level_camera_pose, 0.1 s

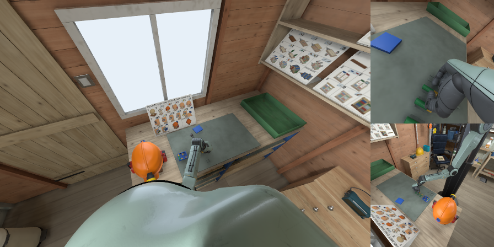R 140 956 466, -20 98 2, 91 18 37, 7, tips 22 38 129, 24 75 131, 8 52 89, -13 48 80. Base. Head -36 52. Camera 980, 0 78 62, 100 0 0
R535739367480598502591518537007t500500500i500500500m500500500r500500500 B500500500 E500500

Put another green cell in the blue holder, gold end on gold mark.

R535741367480598502591518537007i500499500m500500499 E501500
